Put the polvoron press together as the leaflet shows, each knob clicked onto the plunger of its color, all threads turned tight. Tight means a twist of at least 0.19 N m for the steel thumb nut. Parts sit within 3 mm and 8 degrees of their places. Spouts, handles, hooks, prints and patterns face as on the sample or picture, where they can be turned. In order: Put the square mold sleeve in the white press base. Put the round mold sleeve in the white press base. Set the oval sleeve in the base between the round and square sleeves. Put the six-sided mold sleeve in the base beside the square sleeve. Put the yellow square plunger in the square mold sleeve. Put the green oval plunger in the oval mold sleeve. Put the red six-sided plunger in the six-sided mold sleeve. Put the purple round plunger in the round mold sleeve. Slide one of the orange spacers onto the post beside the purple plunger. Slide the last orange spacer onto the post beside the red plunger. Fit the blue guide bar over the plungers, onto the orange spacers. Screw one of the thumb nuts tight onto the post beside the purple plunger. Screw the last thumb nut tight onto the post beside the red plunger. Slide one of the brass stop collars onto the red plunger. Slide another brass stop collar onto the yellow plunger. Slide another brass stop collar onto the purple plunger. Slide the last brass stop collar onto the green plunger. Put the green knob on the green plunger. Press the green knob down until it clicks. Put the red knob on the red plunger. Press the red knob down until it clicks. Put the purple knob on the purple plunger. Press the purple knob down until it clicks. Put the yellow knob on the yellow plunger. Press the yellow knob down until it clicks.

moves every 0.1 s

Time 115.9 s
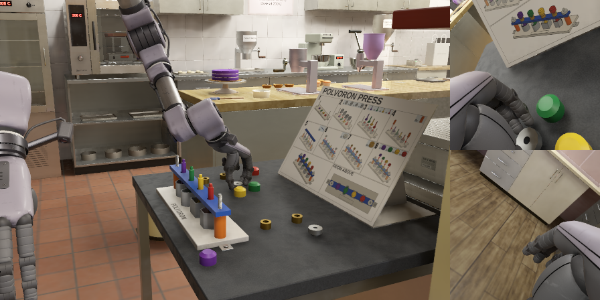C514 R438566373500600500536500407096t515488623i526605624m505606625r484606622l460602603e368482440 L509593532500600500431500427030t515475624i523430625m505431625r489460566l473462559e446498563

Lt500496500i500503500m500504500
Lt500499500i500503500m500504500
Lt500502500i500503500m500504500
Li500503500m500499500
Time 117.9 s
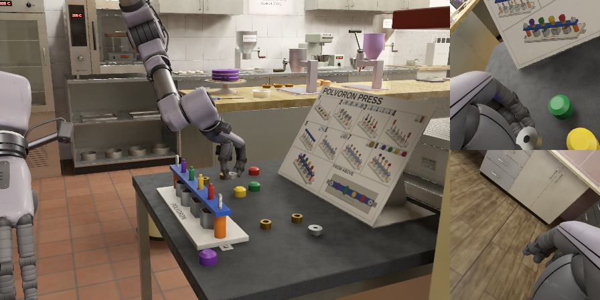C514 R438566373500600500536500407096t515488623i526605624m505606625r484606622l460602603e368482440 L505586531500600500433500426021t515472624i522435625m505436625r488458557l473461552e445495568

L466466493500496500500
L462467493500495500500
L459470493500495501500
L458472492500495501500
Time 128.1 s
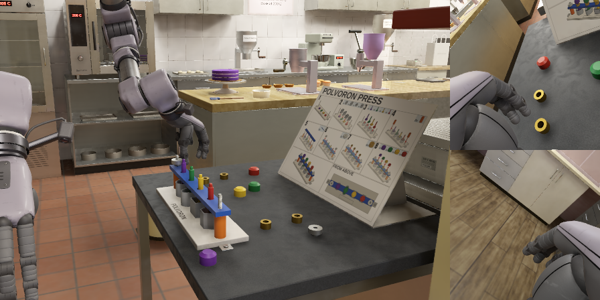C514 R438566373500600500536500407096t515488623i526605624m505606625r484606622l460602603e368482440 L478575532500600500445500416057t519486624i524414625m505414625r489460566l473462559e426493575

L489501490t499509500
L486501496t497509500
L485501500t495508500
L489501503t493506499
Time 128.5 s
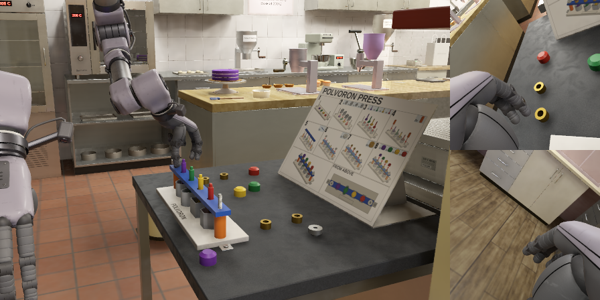C514 R438565372500600500536500407096t515488623i526605624m505606625r484606622l460602603e368482440 L473575530500600500445500416068t520497624i524414625m505414625r489460566l473462559e420495573

Lt493501499
Lt494498500
Lt495496500
Lt496495500
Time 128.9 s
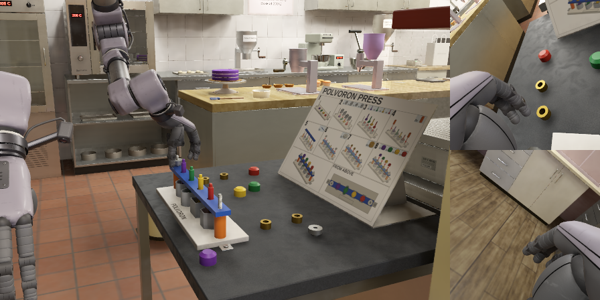C514 R438566372500600500536500407096t515488623i526605624m505606625r484606622l460602603e368482440 L473575530500600500445500416070t514499624i524414625m505414625r489460566l473462559e419495573

Lt498493500
Lt499492501
Lt500492501
L498500505t500491501
L495500509t500490500
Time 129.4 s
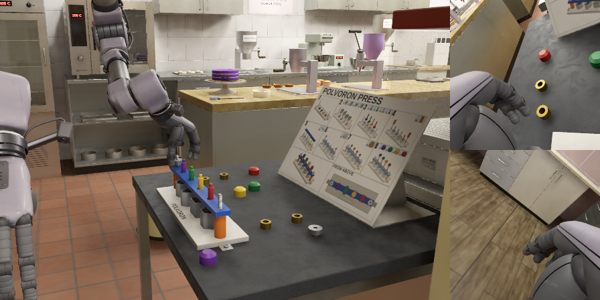C514 R438565372500600500536500407096t515488623i526605624m505606625r484606622l460602603e368482440 L472575530500600500445500416069t513498624i524414625m505414625r489460566l473462559e419495573

L495500513t500489500
L499500515t501488500
L506500514t503488500
L511499510
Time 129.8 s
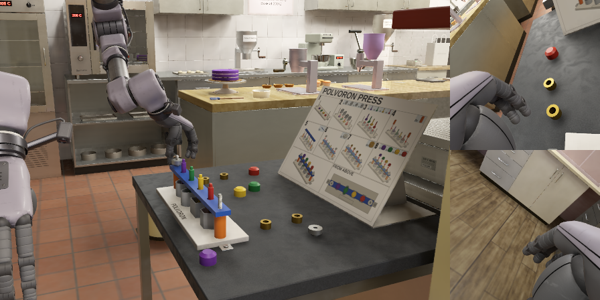C514 R438566373500600500536500407096t515488623i526605624m505606625r484606622l460602603e368482440 L471575536500600500445500416062t511491624i524414625m505414625r489460566l473462559e419492577

L514499505t505493500
L514500500t505497500
L513500495t505501501
L511500490t504504501
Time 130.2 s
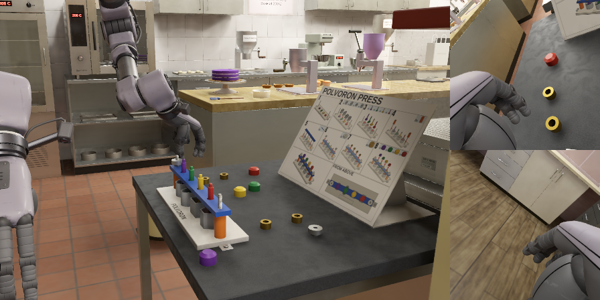C514 R438566373500600500536500407096t515488623i526605624m505606625r484606622l460602603e368482440 L476575537500600500445500417055t515484624i524414625m505414625r489460566l473462559e425491578

L507500487t502506501
L502500487t500507500
L497501487t500508500
L492501488t499509500
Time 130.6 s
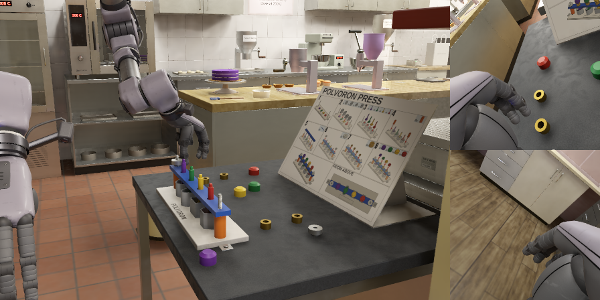C514 R438566373500600500536500407096t515488623i526605624m505606625r484606622l460602603e368482440 L478575532500600500445500416057t519486625i524414625m505414625r489460566l473462559e425494575

L488501492t497510499
L485501497t496509499
L486501504t494507499
L486501508
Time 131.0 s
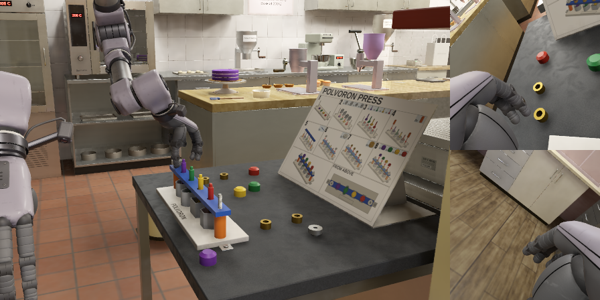C514 R438565372500600500536500407096t515488623i526605624m505606625r484606622l460602603e368482440 L474575530500600500445500416069t518497624i524414625m505414625r489460566l473462559e420495573

L490500512t494499500
L495500514t495496500
L501500515t497495500
L506500513t499493500
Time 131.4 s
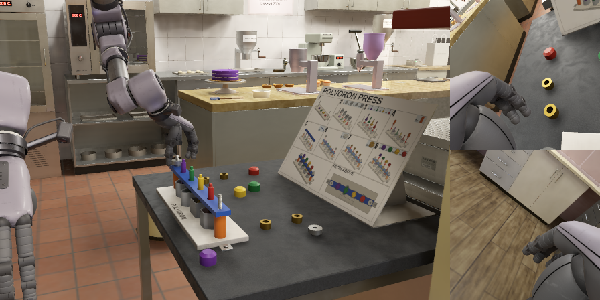C514 R438566373500600500536500407096t515488623i526605624m505606625r484606622l460602603e368482440 L471575535500600500445500416070t511499624i524414625m505414625r489460566l473462559e418492576

L510500510t502492501
L514499506t504492501
L515499499t506492501
L514500493t507494501
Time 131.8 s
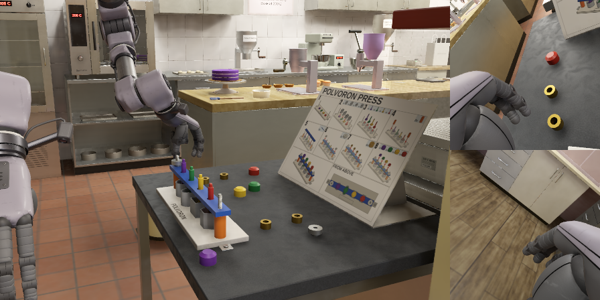C514 R438566373500600500536500407096t515488623i526605624m505606625r484606622l460602603e368482440 L475575538500600500445500417063t509492624i524414625m505414625r489460566l473462559e424490579

L510500488t507499500
L506501486t506503500
L502501490t505506500
Lt502508500
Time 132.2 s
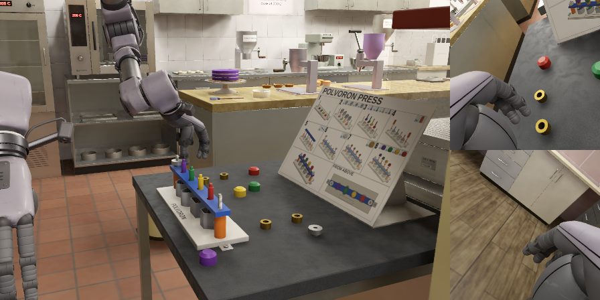C514 R438566373500600500536500407096t515488623i526605624m505606625r484606622l460602603e368482440 L479575534500600500445500417056t517485624i524414625m505414625r489460566l473462559e426493576

L499500499t500509500
Lt498509500
Lt497509500
Lt496508500
